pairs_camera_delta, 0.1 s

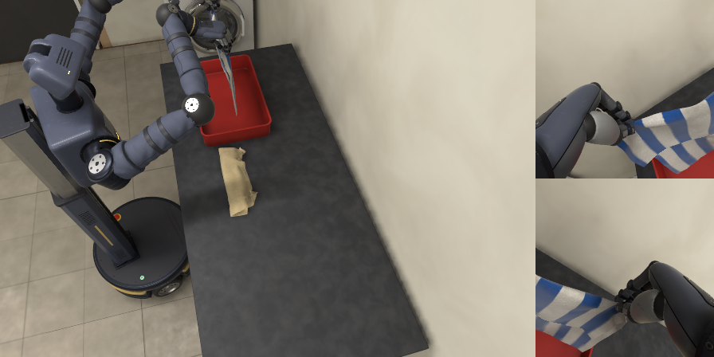R -148 -451 1260, 30 45 84, 92 -35 -15, 0, tips 14 40 125, 22 50 126, 3 48 125, -12 47 122, -27 49 110. L -203 -640 1379, 30 45 84, -93 35 15, 0, tips 16 -38 125, 21 -50 125, 4 -52 125, -12 -47 122, -27 -49 110. Base. Camera 2082, 1 -54 -84

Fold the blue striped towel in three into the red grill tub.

R: position x=+1 y=-1 z=+2 rotation rx=-0.1 ry=+0.0 rz=+0.0 thumb thumb_x=+5 thumb_y=+37 thumb_z=-19 index index_x=-4 index_y=-21 index_z=-10 middle middle_x=+1 middle_y=-9 middle_z=-5 little little_x=+0 little_y=+0 little_z=+0 | L: position x=+1 y=-1 z=+2 rotation rx=-0.1 ry=-0.1 rz=+0.0 thumb thumb_x=+4 thumb_y=-38 thumb_z=-20 index index_x=-2 index_y=+20 index_z=-10 middle middle_x=+1 middle_y=+11 middle_z=-5 ring ring_x=+0 ring_y=-1 ring_z=+0 little little_x=+0 little_y=+0 little_z=+0 | base forward=+0 left=+0 turn_left=+0.0
